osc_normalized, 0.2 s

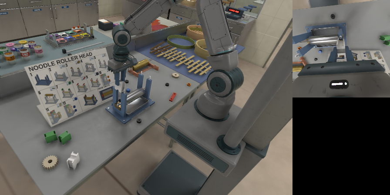R 460 209 221, -1 0 -100, 1 100 0, 25. Base. Camera -50 713 717, 44 -64 -63, -76 -64 12

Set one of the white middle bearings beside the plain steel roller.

[0.000, 0.001, -0.032, 0.002, -0.007, 0.000, 0.65, 0.000, 0.000, 0.000]
